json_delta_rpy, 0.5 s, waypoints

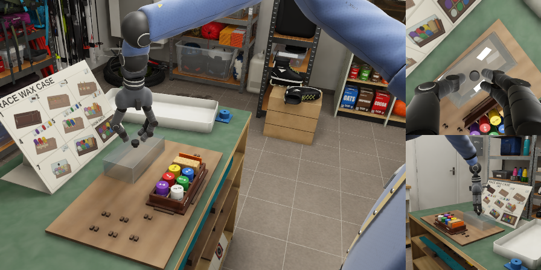R 874 -40 120, 10 -4 -99, -44 -90 -1, 32, tips 0 -28 176, 15 27 178, -15 26 178. Camera 146 590 687, 51 -70 -51, -79 -61 6

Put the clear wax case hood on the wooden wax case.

{"arm": {"position": {"x": -2.2, "y": 1.7, "z": -19.8}, "rotation": {"roll": 0.0, "pitch": -0.1, "yaw": -0.1}, "thumb": {"thumb_x": 0.0, "thumb_y": -0.3, "thumb_z": 0.1}, "index": {"index_x": 0.0, "index_y": 0.4, "index_z": 0.1}, "middle": {"middle_x": 0.0, "middle_y": 0.4, "middle_z": 0.1}}}
